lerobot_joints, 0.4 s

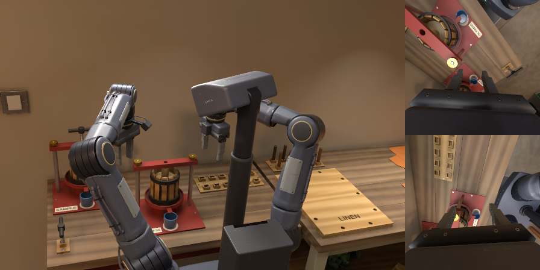R joints -28 15 10 81 -18 96 111, 385 -87 263, 0 0 -100, -96 -29 0, 78. L joints 15 10 38 82 -25 98 -117, 407 213 257, 0 0 -100, -66 75 0, 44. Torso joints 430. Base. Camera -809 387 988, 83 -30 -46, -31 -95 7
{"right_j1.pos": -27.6, "right_j2.pos": 14.8, "right_j3.pos": 9.9, "right_j4.pos": 81.3, "right_j5.pos": -18.4, "right_j6.pos": 96.3, "right_j7.pos": 110.7, "right_grip.pos": 71, "left_j1.pos": 14.5, "left_j2.pos": 10.3, "left_j3.pos": 38.5, "left_j4.pos": 81.9, "left_j5.pos": -25.0, "left_j6.pos": 97.6, "left_j7.pos": -116.7, "left_grip.pos": 40, "t1.pos": 429.8, "forward.pos": 0.0, "left.pos": 0.0, "turn_left.pos": 0.0}

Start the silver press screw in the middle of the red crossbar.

{"right_j1.pos": -23.8, "right_j2.pos": 1.4, "right_j3.pos": 8.0, "right_j4.pos": 92.6, "right_j5.pos": -17.2, "right_j6.pos": 96.7, "right_j7.pos": 104.8, "right_grip.pos": 98, "left_j1.pos": 22.6, "left_j2.pos": 0.9, "left_j3.pos": 28.6, "left_j4.pos": 91.2, "left_j5.pos": -20.5, "left_j6.pos": 90.2, "left_j7.pos": -88.0, "left_grip.pos": 40, "t1.pos": 429.7, "forward.pos": -0.1, "left.pos": 0.0, "turn_left.pos": 0.0}
